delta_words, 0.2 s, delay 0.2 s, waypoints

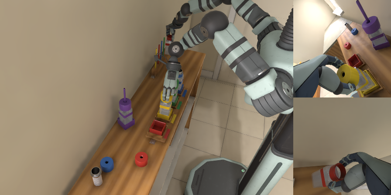R 167 757 1384, -1 100 0, -32 0 95, 53, tips 13 7 104, 20 72 106, 5 72 105, -8 34 56. L 105 721 798, -1 100 0, 19 0 98, 47, tips 13 -8 104, 20 -67 105, 5 -68 105, -8 -34 55. Base. Camera 875, 1 68 73, 100 -2 0

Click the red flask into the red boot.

R right 0 cw 1 open 1t500500500i500500500m500500500r499500499 L left 2 down 2 cw 19 tipright 1 close 16t502469493i498517497m500515496r500500496 B500501500
